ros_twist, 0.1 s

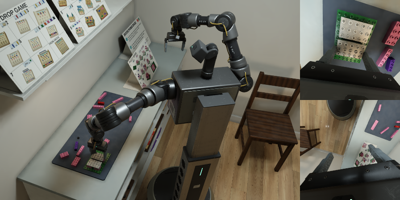R 453 61 1298, 0 0 -100, 0 100 0, 110. L 5 632 855, 0 0 -100, 52 85 0, 79. Base. Camera -1102 649 2266, 73 -21 -66, -22 -97 6

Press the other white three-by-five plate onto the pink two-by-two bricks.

right_twist: {linear: {x: 0.000, y: 0.000, z: 0.000}, angular: {x: 0.00, y: 0.00, z: 0.00}}
right_gripper: {position: 0.110}
left_twist: {linear: {x: 0.000, y: 0.000, z: 0.000}, angular: {x: 0.00, y: 0.00, z: 0.00}}
left_gripper: {position: 0.069}
cmd_vel: {linear: {x: 0.000, y: 0.000}, angular: {z: 0.00}}
